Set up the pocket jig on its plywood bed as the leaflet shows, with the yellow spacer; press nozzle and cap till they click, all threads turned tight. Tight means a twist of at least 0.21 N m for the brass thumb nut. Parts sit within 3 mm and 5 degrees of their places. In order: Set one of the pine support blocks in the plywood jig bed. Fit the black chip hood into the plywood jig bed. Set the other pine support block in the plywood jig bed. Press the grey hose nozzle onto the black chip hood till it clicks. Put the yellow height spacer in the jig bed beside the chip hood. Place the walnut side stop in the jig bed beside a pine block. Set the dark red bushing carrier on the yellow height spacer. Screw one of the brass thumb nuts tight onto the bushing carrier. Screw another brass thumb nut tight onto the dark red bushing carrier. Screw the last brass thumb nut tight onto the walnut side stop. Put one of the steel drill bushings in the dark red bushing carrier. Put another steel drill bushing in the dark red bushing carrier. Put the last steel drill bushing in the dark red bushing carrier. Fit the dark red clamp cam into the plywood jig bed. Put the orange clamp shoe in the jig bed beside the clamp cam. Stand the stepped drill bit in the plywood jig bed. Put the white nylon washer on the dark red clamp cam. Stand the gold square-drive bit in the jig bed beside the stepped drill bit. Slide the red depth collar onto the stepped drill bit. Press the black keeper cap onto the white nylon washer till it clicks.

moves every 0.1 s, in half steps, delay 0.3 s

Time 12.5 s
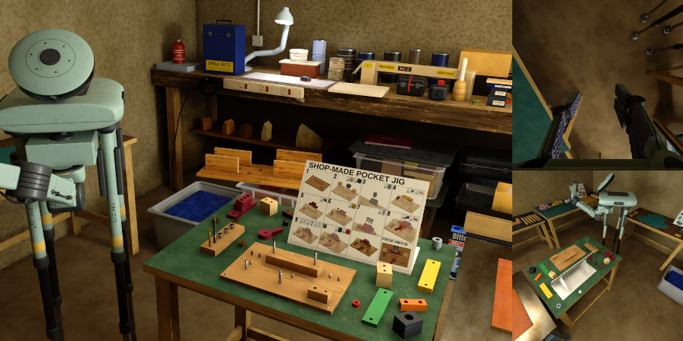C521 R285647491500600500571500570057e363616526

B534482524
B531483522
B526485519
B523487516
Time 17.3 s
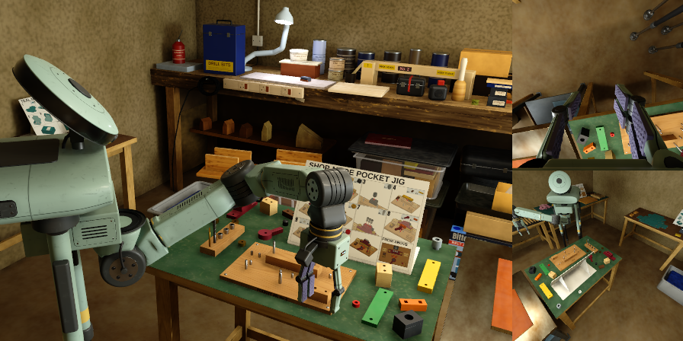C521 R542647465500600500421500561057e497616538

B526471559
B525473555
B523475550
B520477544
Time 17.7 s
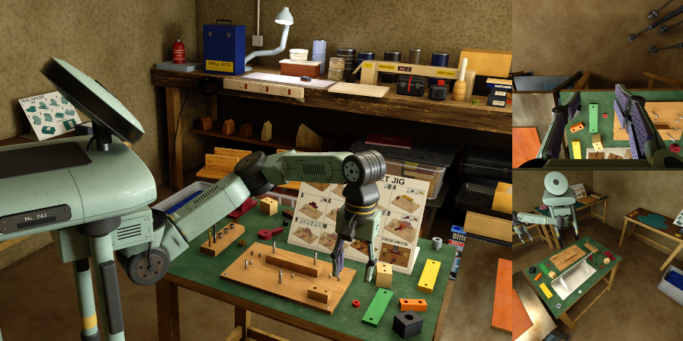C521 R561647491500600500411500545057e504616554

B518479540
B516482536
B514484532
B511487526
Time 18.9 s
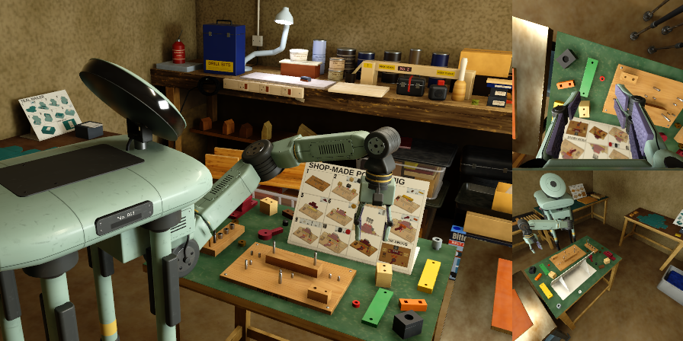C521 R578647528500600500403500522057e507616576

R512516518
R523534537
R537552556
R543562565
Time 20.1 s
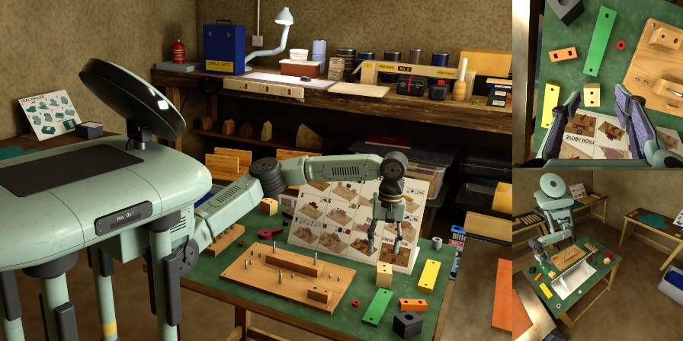C521 R599678561499600499402500521057e513633581

R506528507501500498500
R501508503
R500500500
hold
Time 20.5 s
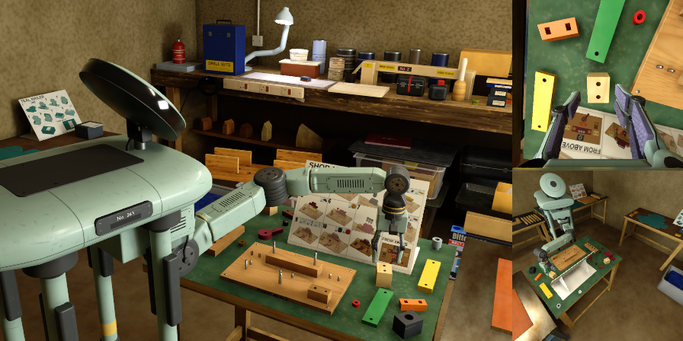C521 R602687565500600500402500521057e515639581

R500502500
R498516499
R496532500
R497542501
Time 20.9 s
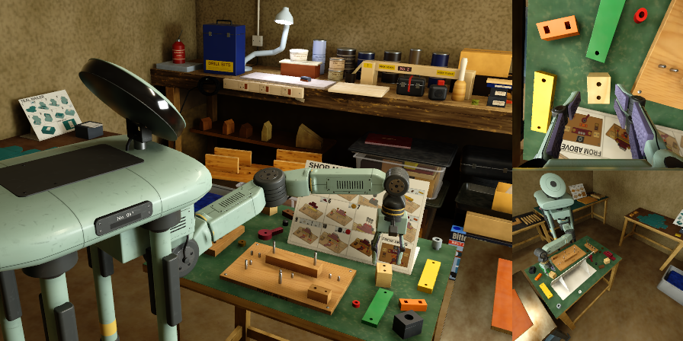C521 R602687565500600500402500521057e514639582

R500544500
R501538498
R500524500
R500512500
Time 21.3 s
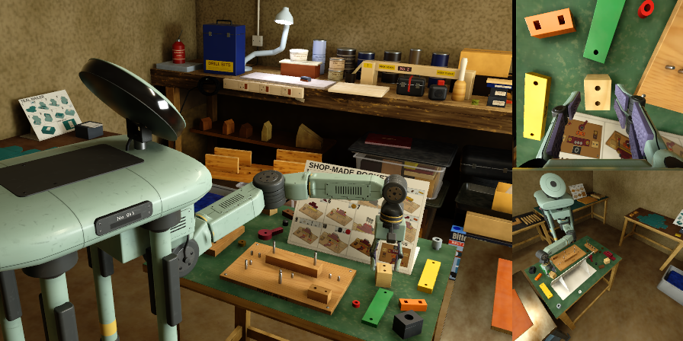C521 R602695565500600500402500521057e514643584

hold
hold
R500500500500500500460
R500500500500500500460
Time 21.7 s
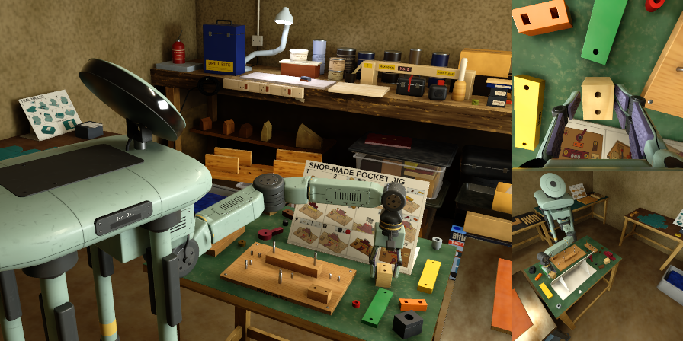C521 R602699565500600500402500521057e514644584

R500500500500500500460
R500500500500500500460
R500500500500500500460
R500500500500500500490
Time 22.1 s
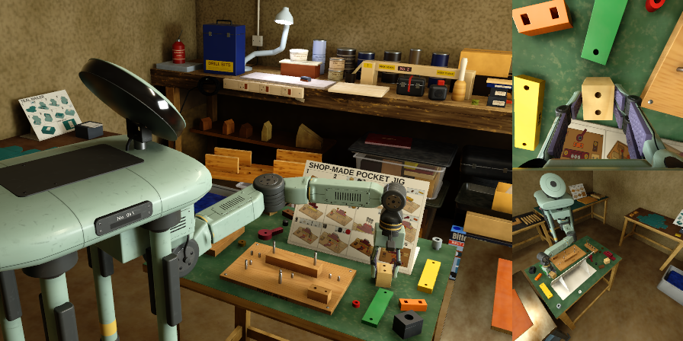C521 R602699565500600500402500521044e514644584

R500500500500500500490
R500500500500500500490
R500496500
R498484499500494500500
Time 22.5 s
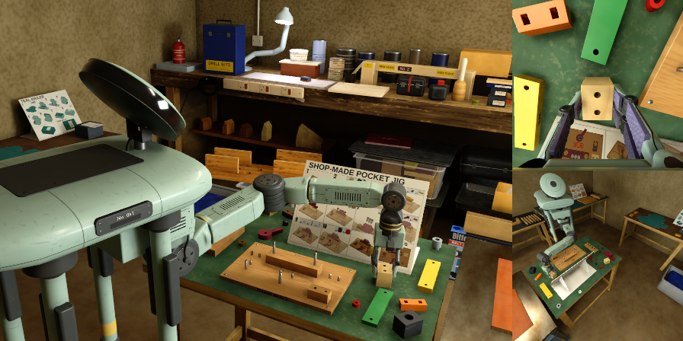C521 R602699565500600500402500521043e514644584

R497470501500486500500
R491462500500476500500
R485460500500468500500
R476464500500464500500
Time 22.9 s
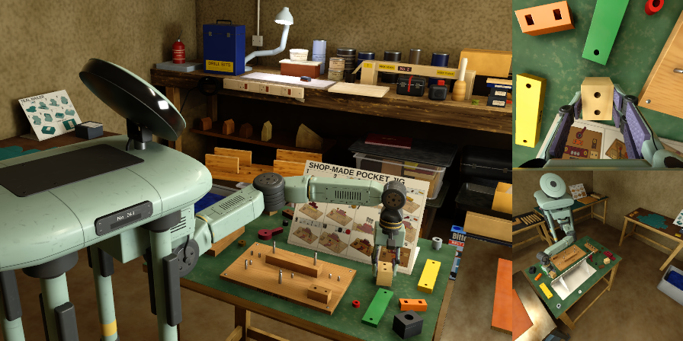C521 R601695565500600500401500514043e513643584

R470470500500464500500
R462476501500462500500
R458484501499462502500
R456490500499464502500
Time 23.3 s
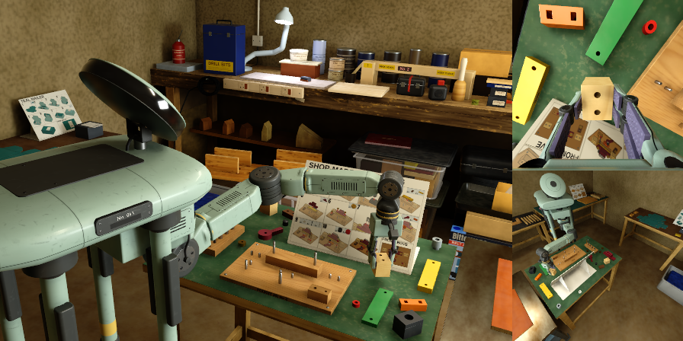C521 R596687565501600501401501487043e509638587

R454492499499464502500
R454494499500462500500
R454498499500462500500
R456498500497464501500
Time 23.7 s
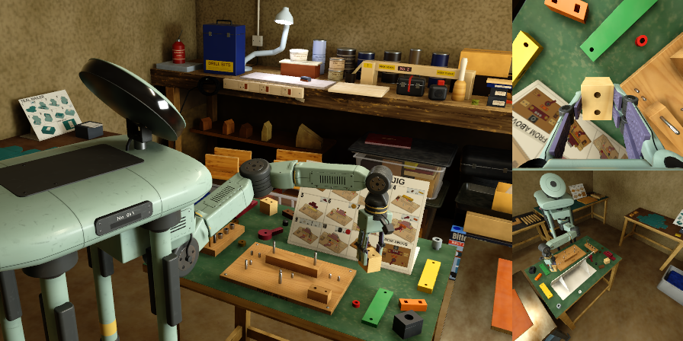C521 R587685565500600500407500464043e502634592

R456498500497464501500
R456498500499462502500
R453500501500462500500
R453500501500462500500
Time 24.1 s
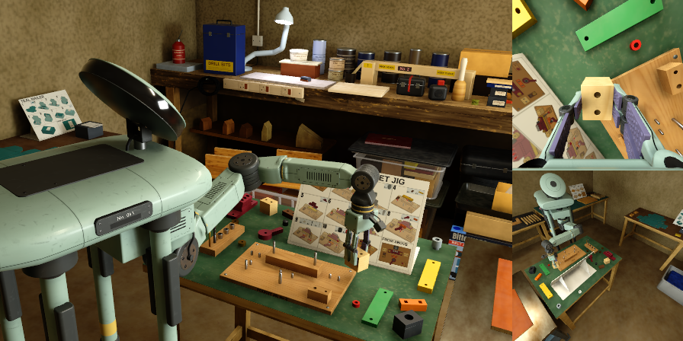C521 R578685565500600500421500439043e493632597

R456500500499464502500
R463506499499468502500
R472514499499474502500e479508513
R485520495500484500500e494530515
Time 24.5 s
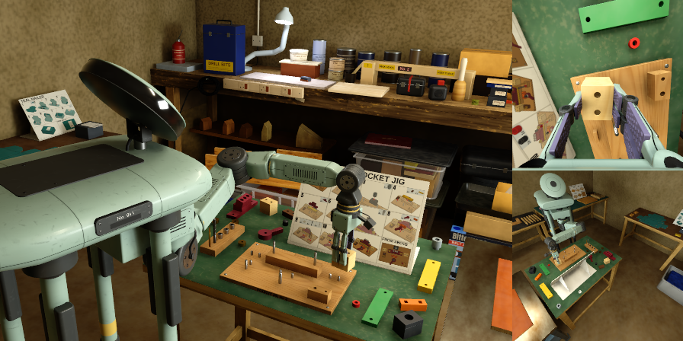C521 R568685565500600500441500419043e485629600

R498524490500494500500e505530509
R501516492
hold
hold
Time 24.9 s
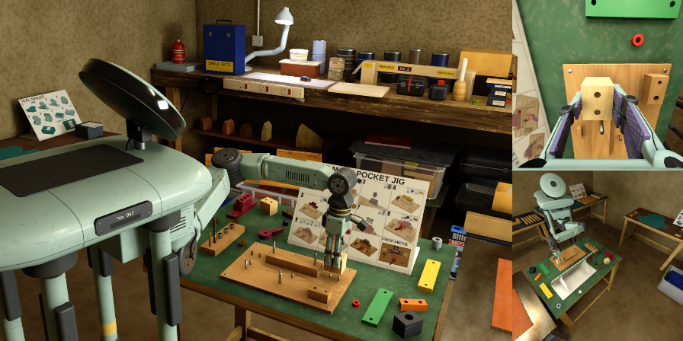C521 R564689564500600500452500412043e483632603

hold
R501504498
R500506496
R500506496
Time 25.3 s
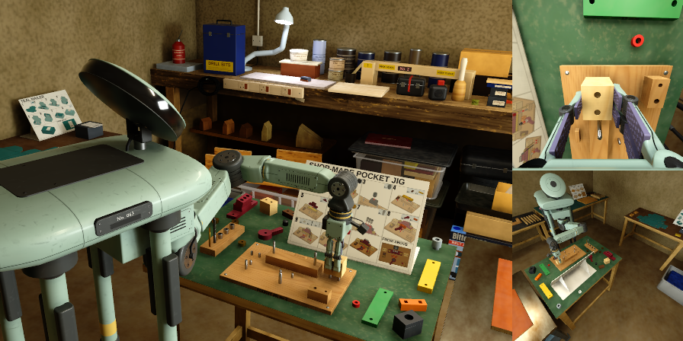C521 R564690563500600500452500412043e483633603

R502504496
R501504498499498502500
hold
R498502499500500500500
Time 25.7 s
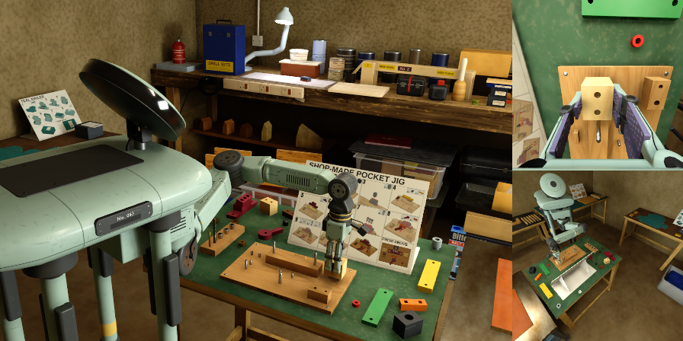C521 R564691563500600500452500412043e483633603

R500502500
R500504500
R500506500
R500510500
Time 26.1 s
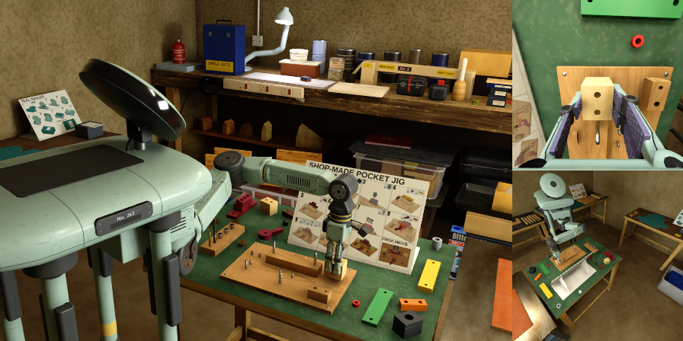C521 R564691563500600500452500412043e483633603

R500512500
R500516500
R500514500
R500510500
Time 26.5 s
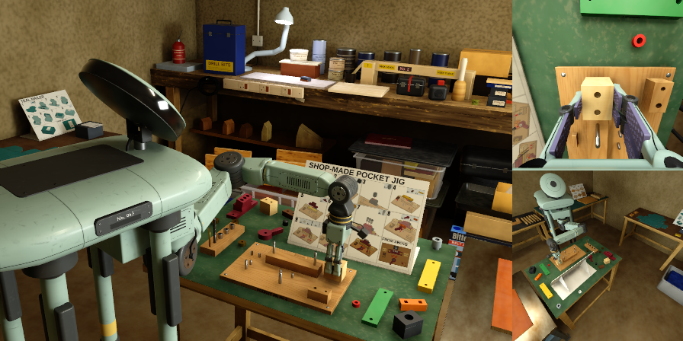C521 R564694562500600500452500412043e484634603

hold
hold
R500502500500500500510
R500502500500500500508
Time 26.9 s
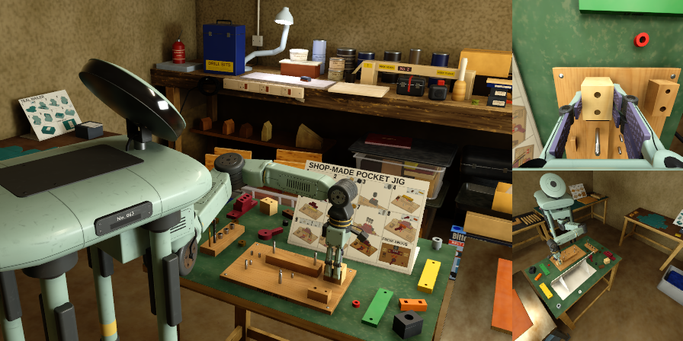C521 R564695562500600500452500412043e484635603

hold
hold
R500486500
R500462500
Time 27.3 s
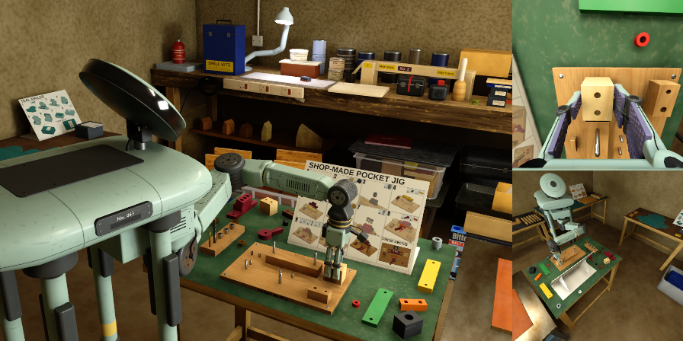C521 R564695562500600500452500412051e484635603

R509444491500504500522
R521438472500510500500
R536452448500518500500
R552478427500526500500
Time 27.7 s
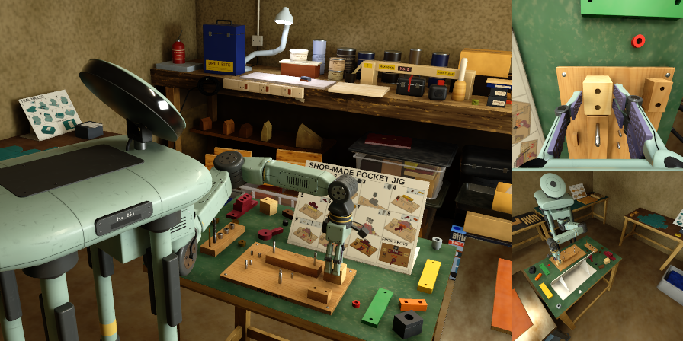C521 R565689562500600500451500413052e484632602

R562494414500530500500
R565502413500530500500
R566500411500530500500
R562500414501528498500
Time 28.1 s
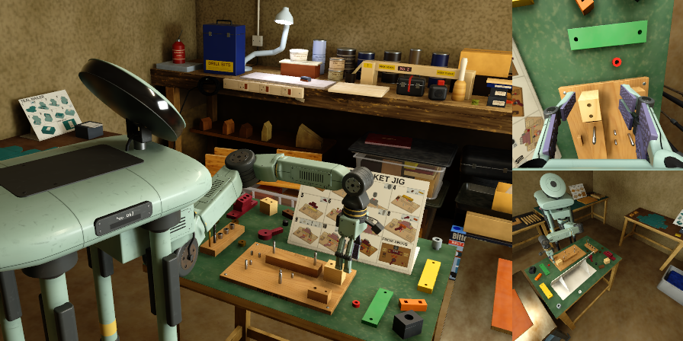C521 R575682548499600500437500422073e498630593

R563500412501530498500
R562500414499530497500
R563504412499528497500
R565508413499528497500
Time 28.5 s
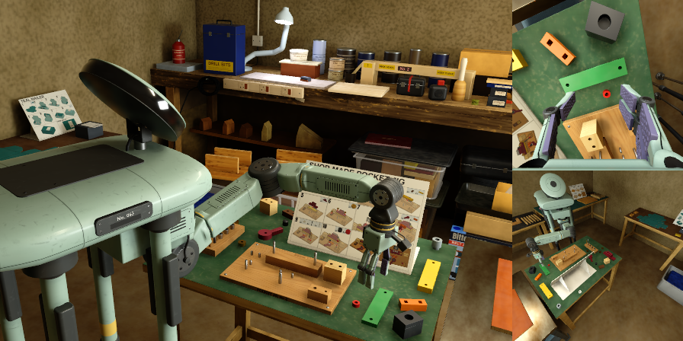C521 R591682526499600500420500440073e515632578

R554518428501526498500
R532532457501518498500
R514530482
R505516498499502497500
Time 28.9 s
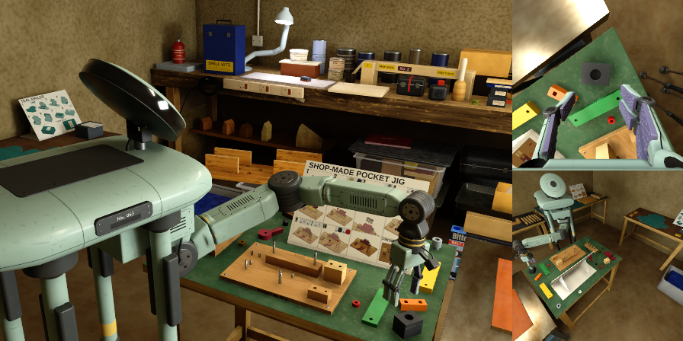C521 R602684511499600500410500456073e527635560

hold
hold
R499516502
R497534503
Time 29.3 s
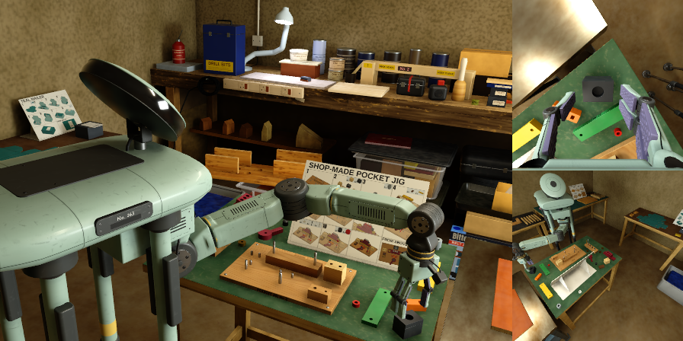C521 R604688508500600500409500459073e529637558

R497544503499500502500
R499542502
R500536500
R500524500
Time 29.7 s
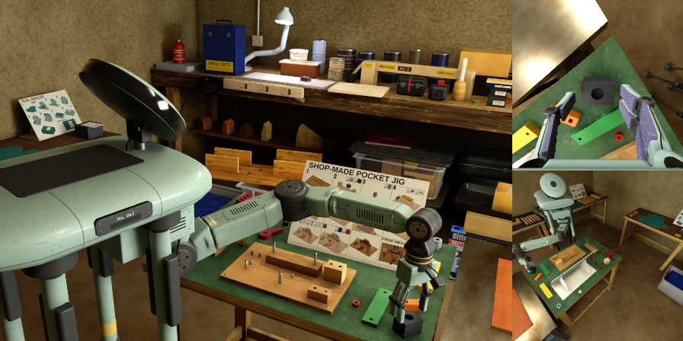C521 R603694509500600500409500459073e529640559

R500512500
hold
hold
R500500500500500500460
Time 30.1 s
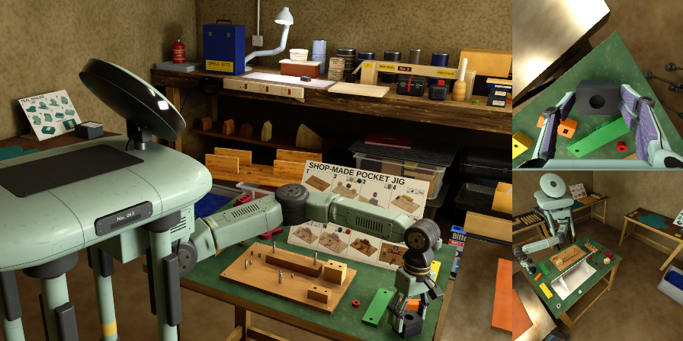C521 R603699509500600500409500459073e529643560

R500500500500500500460
R500500500500500500460
R500500500500500500460
R500500500500500500460
R500500500500500500490
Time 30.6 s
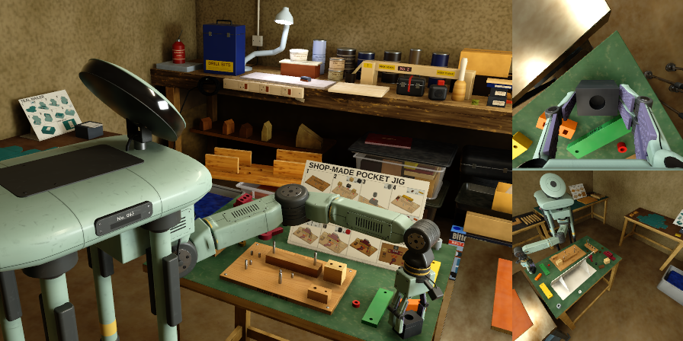C521 R603699509500600500409500459062e529643560

R500500500500500500490
R500500500500500500490
R500496500
R500474500500504500500
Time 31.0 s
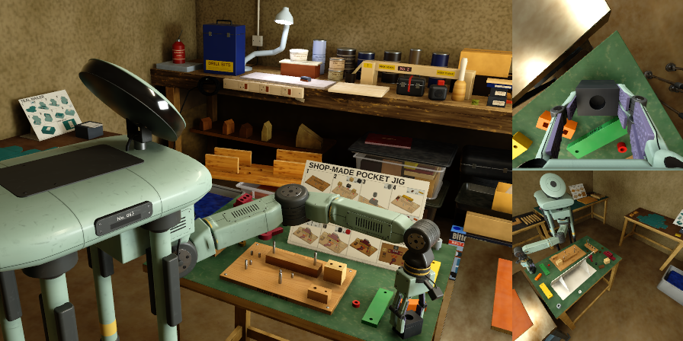C521 R603699509500600500409500459059e529643560

R500446500500508500500
R498418504500514500500
R493402510500520500500
R478404530500522500500
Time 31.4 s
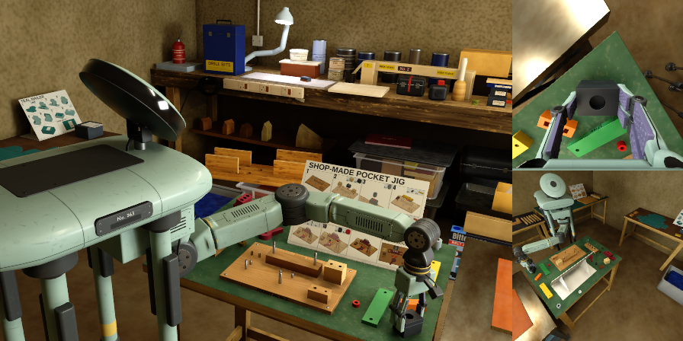C521 R603696509500600500408500461059e529640560

R462420551500522500500
R448448573500522500500
R440476585502520501500
R436494590501520503500
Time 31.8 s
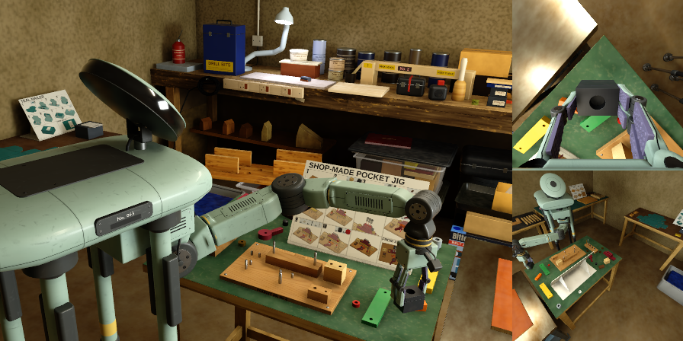C521 R600676513500600500403500475059e524631563

R434500589499522502500
R436502590499522502500
R436502590499522502500
R435502592501522503500
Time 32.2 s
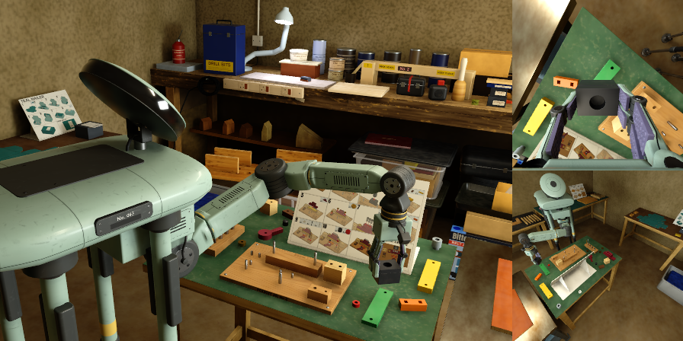C521 R587671531501600500400501491059e511629581

R434500591501522503500
R436502590499522502500
R436502590499520502500
R436500590500520500500e416504542
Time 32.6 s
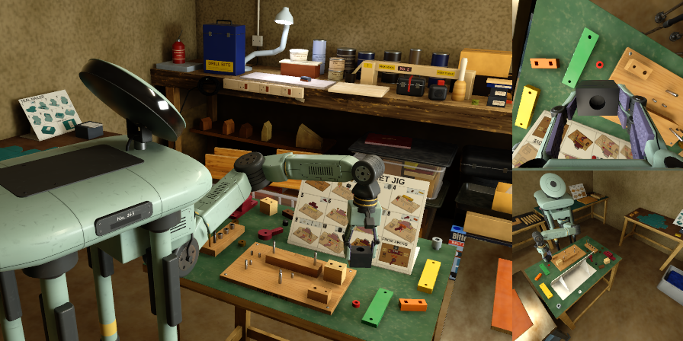C521 R573671551501600500400501507059e494631596

R435500592502522501500e411490533
R436502590501522503500e414496527
R437510588499522502500
R442532582500522500500e420516522
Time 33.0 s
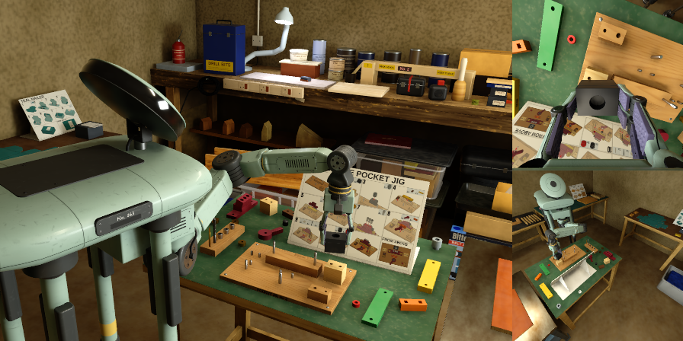C521 R559671570501600500403501523059e476632605

R450554570502520501500e426510515
R466570546502518501500e450522513
R483574523500516500500e477536512
R491562505500510500500
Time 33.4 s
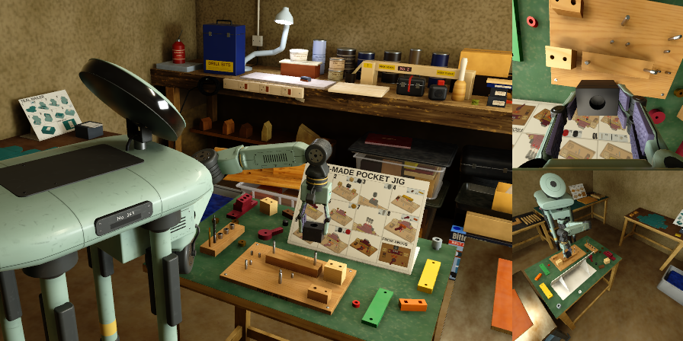C521 R546676589501600500408501539059e458635610

R494538493500504500500
R497514492
hold
R500502500
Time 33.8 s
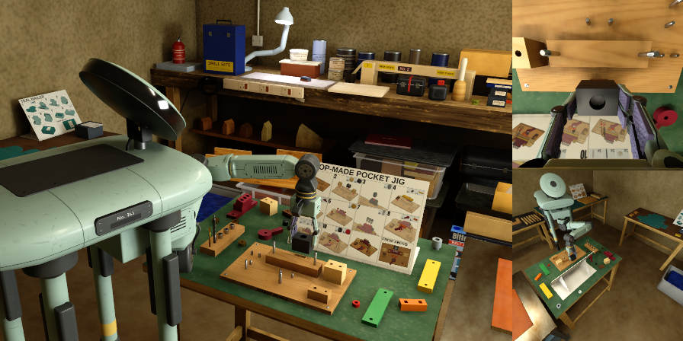C521 R542690593500600500412500548059e454641612

hold
R498500499
R497502497
R495506496
